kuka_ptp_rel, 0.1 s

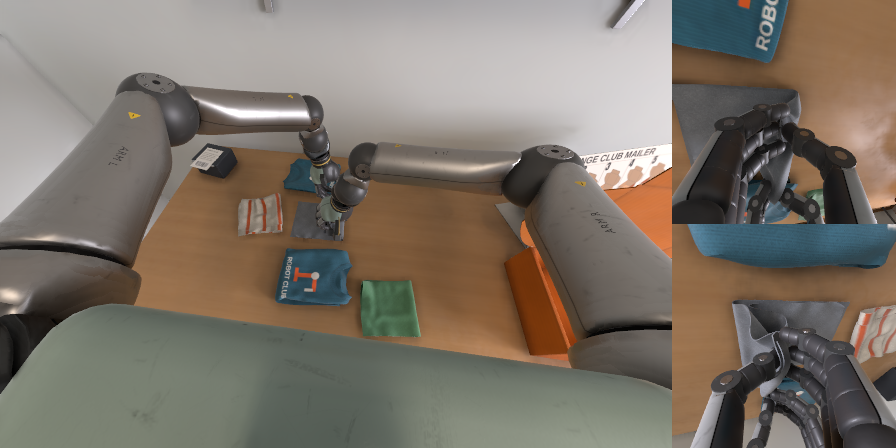R joints 81 12 -99 93 -61 -19 65, 519 85 906, 21 28 -94, -23 95 23, 0, tips 0 -7 143, 23 5 145, 0 11 147, -23 5 145. L joints 93 18 -117 70 -56 18 -118, 627 86 908, 0 -21 -98, 9 -97 21, 1, tips 0 7 143, 23 -4 145, 0 -12 148, -23 -4 145. Torso joints 799. Base. Head 7 57. Camera 126 10 1512, 53 7 -84, 13 -99 0

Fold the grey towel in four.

R: PTP_REL {A1 -0.15, A2 -1.33, A3 0.07, A4 -0.93, A5 -0.57, A6 -0.52, A7 1.16}
R: GRIP(0.2)
R: SET_index({index_x 0.0, index_y -1.5, index_z -0.9})
R: SET_ring({ring_x 0.0, ring_y -1.4, ring_z -0.9})
L: PTP_REL {A1 0.07, A2 -0.45, A3 -0.67, A4 -0.72, A5 -0.48, A6 0.24, A7 -0.56}
L: GRIP(0.6)
